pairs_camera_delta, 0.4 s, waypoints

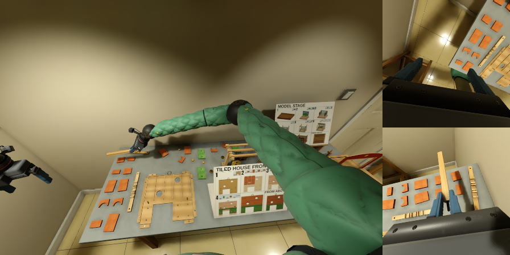R -387 144 835, -70 58 41, -9 -65 76, 15. L -647 229 511, -1 76 65, 95 -20 24, 110. Base. Camera 805, 1 -76 -65

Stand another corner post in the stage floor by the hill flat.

R: position x=+9 y=-114 z=-100 rotation rx=+1.0 ry=+6.0 rz=-7.4 grip=-15 | L: position x=+0 y=+0 z=+0 rotation rx=+0.1 ry=+0.0 rz=+0.0 | base forward=+0 left=+0 turn_left=+0.0
